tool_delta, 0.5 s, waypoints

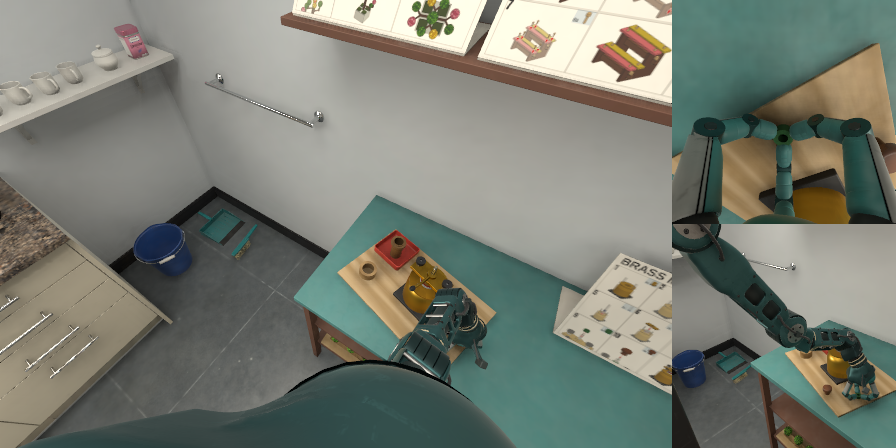R 350 907 266, 0 100 0, -94 0 35, 17, tips 0 -18 136, 14 8 135, -14 8 135. Base. Camera 918, 0 78 62, 100 0 0

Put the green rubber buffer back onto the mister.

R494507422500500500496t500501499i498499499m502499499 B500500500
